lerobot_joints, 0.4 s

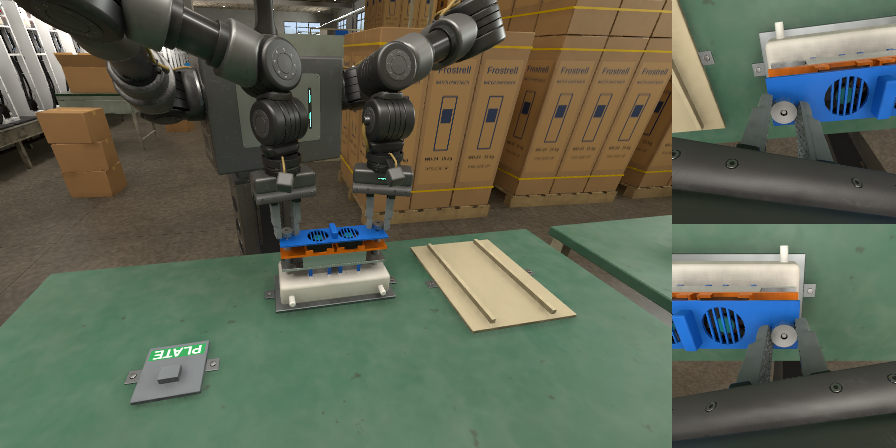R joints 117 14 -111 125 -64 14 -157, 409 -104 163, 0 0 -100, -8 -100 0, 25. L joints 114 10 -110 110 -68 17 151, 465 77 161, 0 0 -100, -60 -80 0, 25. Torso joints 692. Base. Camera 919 -281 472, -76 43 -48, 48 88 2
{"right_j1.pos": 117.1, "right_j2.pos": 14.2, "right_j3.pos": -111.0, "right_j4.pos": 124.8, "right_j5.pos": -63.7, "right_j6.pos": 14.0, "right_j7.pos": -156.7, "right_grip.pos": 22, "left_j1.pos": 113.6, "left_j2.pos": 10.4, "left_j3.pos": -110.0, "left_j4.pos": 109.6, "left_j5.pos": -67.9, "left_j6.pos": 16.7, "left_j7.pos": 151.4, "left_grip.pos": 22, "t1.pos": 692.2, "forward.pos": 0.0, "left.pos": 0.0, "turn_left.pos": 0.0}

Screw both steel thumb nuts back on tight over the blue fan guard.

{"right_j1.pos": 115.4, "right_j2.pos": 14.6, "right_j3.pos": -109.1, "right_j4.pos": 124.8, "right_j5.pos": -66.0, "right_j6.pos": 13.3, "right_j7.pos": -102.3, "right_grip.pos": 0, "left_j1.pos": 116.3, "left_j2.pos": 9.5, "left_j3.pos": -114.3, "left_j4.pos": 110.1, "left_j5.pos": -62.8, "left_j6.pos": 17.7, "left_j7.pos": 98.0, "left_grip.pos": 0, "t1.pos": 691.3, "forward.pos": 0.0, "left.pos": 0.0, "turn_left.pos": 0.0}
